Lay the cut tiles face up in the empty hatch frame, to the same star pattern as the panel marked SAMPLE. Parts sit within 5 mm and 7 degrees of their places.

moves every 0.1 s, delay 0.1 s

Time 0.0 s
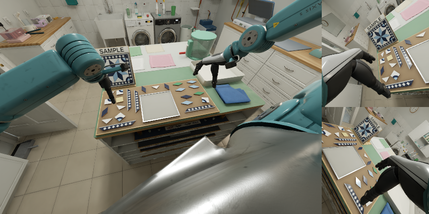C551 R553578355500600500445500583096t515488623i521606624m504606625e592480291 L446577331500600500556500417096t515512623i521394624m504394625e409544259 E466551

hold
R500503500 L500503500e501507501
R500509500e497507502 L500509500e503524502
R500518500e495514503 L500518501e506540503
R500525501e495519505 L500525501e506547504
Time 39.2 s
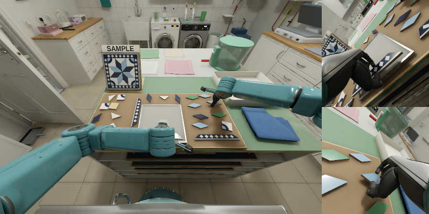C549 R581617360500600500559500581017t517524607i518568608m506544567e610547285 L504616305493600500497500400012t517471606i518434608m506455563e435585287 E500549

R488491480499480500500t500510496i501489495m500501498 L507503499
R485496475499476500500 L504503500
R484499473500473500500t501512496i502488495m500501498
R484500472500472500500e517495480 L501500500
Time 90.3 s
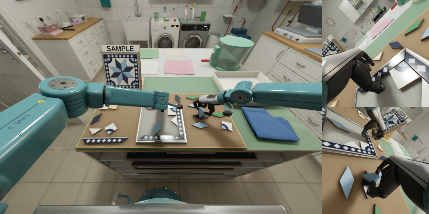C549 R556614340500600500430500571017t517525607i518569608m506545563e619535277 L503616355500599516504516401025t516481606i516426608m506456574e436551302 E500549

L500504499498500499500i500501500
L500504500t500500501i500501500
L500505500t500497500i501505499m500500498
L500505500t500498500i500502500m500501500
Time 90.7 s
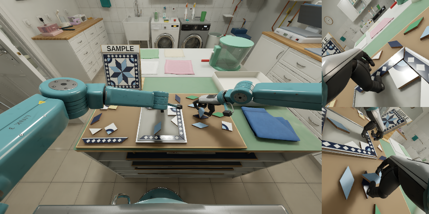C549 R556614340500600500430500571017t517525607i518569608m506545563e619535277 L503618355501599515504515401021t516479607i517429607m506456574e436552302 E500549

L500505500t500497499i500502499
L500505500t501499500i500499501m500500501
L500505500
L500505500
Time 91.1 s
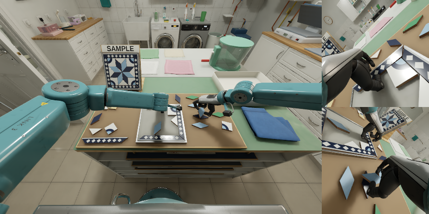C549 R556614340500600500430500571017t517525607i518569608m506545563e619535277 L503620355501599515504515401018t517476606i517431607m506457574e437553302 E500549

L500504500
hold
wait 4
Lt500496500i500505500
Lt500490500i501510500
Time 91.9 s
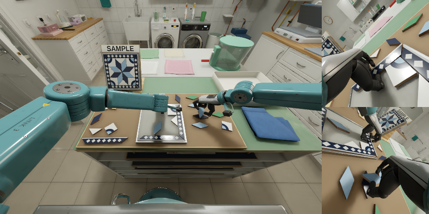C549 R556614340500600500430500571017t517525607i518569608m506545563e619535277 L503621355501599515504515401018t517476607i517430608m506456574e437554302 E500549

Lt500495500i500501499
Lt500497498i500502498m500500498
Lt500494496i501506495m500500497
Lt501492496i502510496m500500497
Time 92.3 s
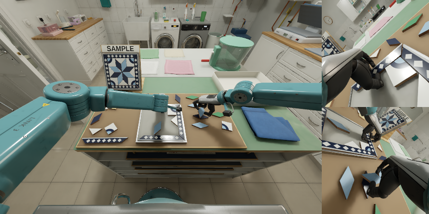C549 R556614340500600500430500571017t517525607i518569608m506545563e619535277 L503621355501599515504515401012t517472607i517433608m506456574e437554302 E500549

Lm500500497
Lt501490496i502510496m500500497
L500499500i502511496m500500497
Lt501489496m500500497
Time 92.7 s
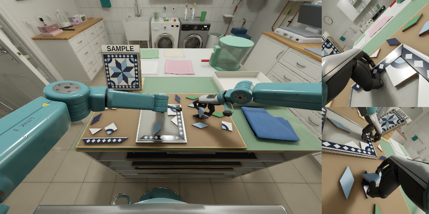C549 R556614340500600500430500571017t517525607i518569608m506545563e619535277 L503621355501599515504515401012t517472606i518434607m506456570e437554302 E500549

Lm500500497
hold
Lm500500497
hold
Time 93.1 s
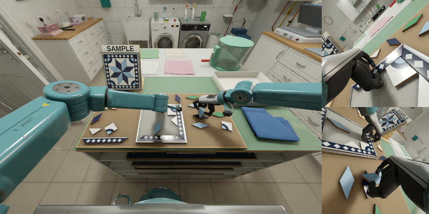C549 R556614340500600500430500571017t517525607i518569608m506545563e619535277 L503621355501599515504515401011t518472607i518435608m506456566e437554302 E500549

hold
Lm500499498
L499499499500501500500
L497499499
L496499500500502500500
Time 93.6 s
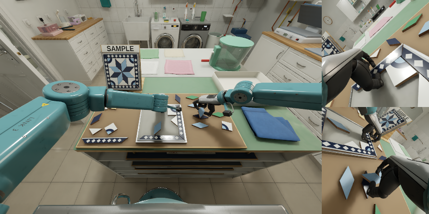C549 R556614340500600500430500571017t517525607i518569608m506545563e619535277 L503621355501599515503515401012t518472607i518435608m506455563e436554302 E500549

L497500500498502500500
L499500500494501500500
L500500500490500500500e503493501
L501500500488500500500
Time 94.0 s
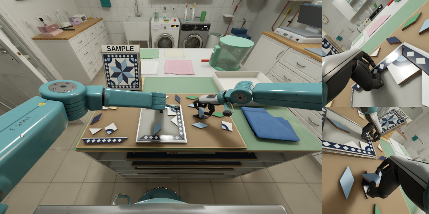C549 R556614340500600500430500571017t517525607i518569608m506545563e619535277 L501621354501600509502509400012t518472607i518435608m506455563e435553302 E500549

L500499501490500500500
hold
L500499501498500500500
hold
